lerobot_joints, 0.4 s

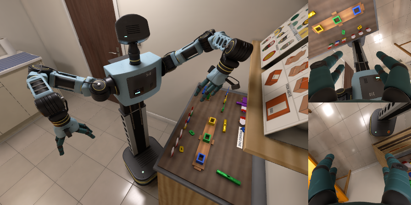R joints 63 135 -48 135 -61 92 97, 225 -431 1195, 0 0 -100, 0 100 0, 112, tips 19 -66 131, 19 66 131, -19 66 131, -19 -66 131. L joints 134 32 -114 78 -36 103 -43, 441 137 1314, -26 -18 -95, 7 -98 17, 76, tips 19 46 131, 19 -46 131, -19 -46 131, -19 46 131. Torso joints 808. Base. Camera 725 -353 1725, -62 43 -66, 60 80 -3
{"right_j1.pos": 63.4, "right_j2.pos": 135.1, "right_j3.pos": -48.0, "right_j4.pos": 135.1, "right_j5.pos": -61.0, "right_j6.pos": 91.8, "right_j7.pos": 97.3, "right_grip.pos": 100, "right_thumb_x.pos": 18.6, "right_thumb_y.pos": -65.9, "right_thumb_z.pos": 131.1, "right_index_x.pos": 18.6, "right_index_y.pos": 65.7, "right_index_z.pos": 131.2, "right_middle_x.pos": -18.6, "right_middle_y.pos": 65.7, "right_middle_z.pos": 131.2, "right_ring_x.pos": -18.6, "right_ring_y.pos": -65.7, "right_ring_z.pos": 131.2, "left_j1.pos": 134.0, "left_j2.pos": 31.5, "left_j3.pos": -114.4, "left_j4.pos": 77.7, "left_j5.pos": -36.1, "left_j6.pos": 103.0, "left_j7.pos": -43.0, "left_grip.pos": 68, "left_thumb_x.pos": 18.5, "left_thumb_y.pos": 45.6, "left_thumb_z.pos": 131.3, "left_index_x.pos": 18.6, "left_index_y.pos": -46.1, "left_index_z.pos": 131.4, "left_middle_x.pos": -18.6, "left_middle_y.pos": -46.1, "left_middle_z.pos": 131.4, "left_ring_x.pos": -18.6, "left_ring_y.pos": 46.1, "left_ring_z.pos": 131.4, "t1.pos": 807.9, "forward.pos": 0.0, "left.pos": 0.0, "turn_left.pos": 0.0}

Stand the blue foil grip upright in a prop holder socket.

{"right_j1.pos": 63.5, "right_j2.pos": 135.3, "right_j3.pos": -48.1, "right_j4.pos": 135.2, "right_j5.pos": -61.1, "right_j6.pos": 91.8, "right_j7.pos": 97.3, "right_grip.pos": 100, "right_thumb_x.pos": 18.6, "right_thumb_y.pos": -65.8, "right_thumb_z.pos": 131.2, "right_index_x.pos": 18.6, "right_index_y.pos": 65.7, "right_index_z.pos": 131.2, "right_middle_x.pos": -18.6, "right_middle_y.pos": 65.7, "right_middle_z.pos": 131.2, "right_ring_x.pos": -18.6, "right_ring_y.pos": -65.7, "right_ring_z.pos": 131.2, "left_j1.pos": 115.2, "left_j2.pos": 63.0, "left_j3.pos": -93.3, "left_j4.pos": 100.6, "left_j5.pos": -47.4, "left_j6.pos": 103.8, "left_j7.pos": -27.5, "left_grip.pos": 68, "left_thumb_x.pos": 18.5, "left_thumb_y.pos": 45.7, "left_thumb_z.pos": 131.8, "left_index_x.pos": 18.6, "left_index_y.pos": -47.0, "left_index_z.pos": 130.6, "left_middle_x.pos": -18.6, "left_middle_y.pos": -47.0, "left_middle_z.pos": 130.6, "left_ring_x.pos": -18.6, "left_ring_y.pos": 47.0, "left_ring_z.pos": 130.6, "t1.pos": 808.2, "forward.pos": -0.2, "left.pos": 0.2, "turn_left.pos": 0.0}
